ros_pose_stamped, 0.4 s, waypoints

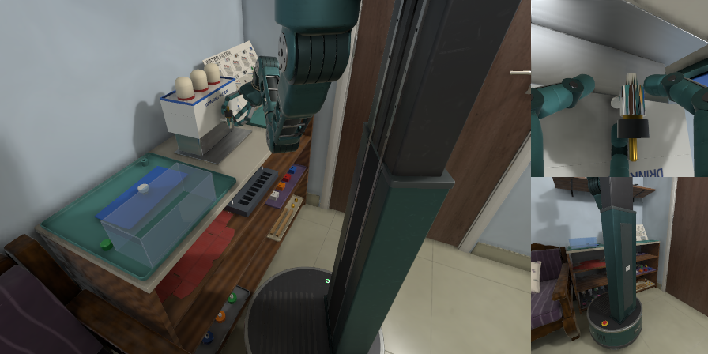R 322 -459 902, 66 9 -75, 25 91 33, 57, tips 0 -35 153, 30 17 152, -35 20 154. Base. Camera 128 516 1362, 6 -79 -61, -100 -6 -2
pose: {position: {x: 0.3216, y: -0.4595, z: 0.9018}, orientation: {x: 0.180, y: 0.917, z: 0.116, w: 0.336}}
gripper: {position: 0.0569}
thumb: {thumb_x: 0.0000, thumb_y: -0.0353, thumb_z: 0.1526}
index: {index_x: 0.0301, index_y: 0.0174, index_z: 0.1521}
middle: {middle_x: -0.0348, middle_y: 0.0201, middle_z: 0.1538}
base: {forward: 0.0000, left: 0.0000, turn_left: 0.000}

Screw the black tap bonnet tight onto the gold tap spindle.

pose: {position: {x: 0.2924, y: -0.4586, z: 0.9023}, orientation: {x: 0.181, y: 0.917, z: 0.115, w: 0.335}}
gripper: {position: 0.0511}
thumb: {thumb_x: 0.0000, thumb_y: -0.0346, thumb_z: 0.1526}
index: {index_x: 0.0303, index_y: 0.0173, index_z: 0.1521}
middle: {middle_x: -0.0277, middle_y: 0.0158, middle_z: 0.1514}
base: {forward: -0.0001, left: 0.0000, turn_left: -0.001}
